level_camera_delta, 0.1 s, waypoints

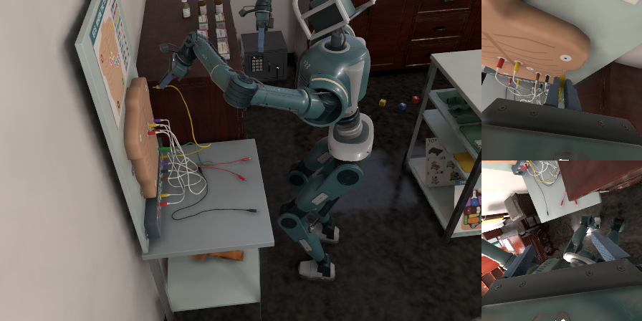R 43 851 1585, -10 80 -59, 3 59 80, 110. L -322 862 1361, -68 73 -6, -9 -1 100, 11. Base. Camera 2028, -3 68 73, 100 4 0

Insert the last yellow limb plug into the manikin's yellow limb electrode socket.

R500499500501500500500 L488501499500500500489 B500500500
